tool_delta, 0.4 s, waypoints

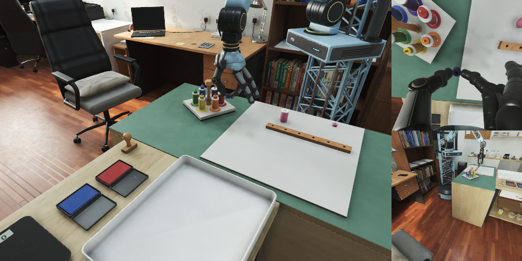R 126 452 954, 0 100 0, 87 0 -50, 16, tips 0 -21 176, 30 111 167, 0 19 177, -30 111 168. Base. Camera 1390, -1 56 83, 100 2 0

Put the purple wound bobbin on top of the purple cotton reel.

R608399461500501505485t500503499i500500500m500496499r500500500 B500500500
